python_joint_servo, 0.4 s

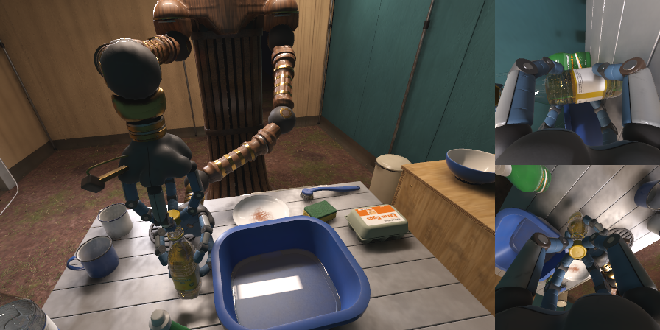R joints 17 90 -85 40 86 -92 -159, 924 -208 252, 0 0 -100, -100 -4 0, 30, tips 0 -25 178, 25 0 178, 0 25 178, -24 -1 178. L joints -7 53 -80 57 -32 -58 143, 918 -210 87, 98 -8 -19, -20 -69 -69, 82, tips 0 51 178, 50 1 178, -1 -50 178, -51 -1 178. Torso joints 305. Camera 1319 -87 583, -86 9 -50, 14 99 -5
right.servo_j([0.292, 1.564, -1.486, 0.697, 1.495, -1.614, -2.781])
right.gripper.move(0.030)
right.move_thumb(0.000, -0.025, 0.178)
right.move_index(0.025, 0.000, 0.178)
right.move_middle(0.000, 0.025, 0.178)
right.move_ring(-0.024, -0.001, 0.178)
left.servo_j([-0.115, 0.920, -1.389, 0.995, -0.552, -1.010, 2.492])
left.gripper.move(0.082)
left.move_thumb(0.000, 0.051, 0.178)
left.move_index(0.050, 0.001, 0.178)
left.move_middle(-0.001, -0.050, 0.178)
left.move_ring(-0.051, -0.001, 0.178)
torso.move(0.305)

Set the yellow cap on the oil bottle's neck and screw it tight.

right.servo_j([0.296, 1.550, -1.486, 0.707, 1.487, -1.604, -2.776])
right.gripper.move(0.015)
right.move_thumb(0.001, -0.012, 0.172)
right.move_index(0.005, 0.000, 0.167)
right.move_middle(0.000, 0.005, 0.167)
right.move_ring(-0.006, 0.001, 0.169)
left.servo_j([-0.115, 0.919, -1.389, 0.995, -0.553, -1.011, 2.493])
left.gripper.move(0.067)
left.move_thumb(0.000, 0.039, 0.174)
left.move_index(0.035, -0.004, 0.174)
left.move_middle(0.003, -0.035, 0.174)
left.move_ring(-0.035, 0.005, 0.173)
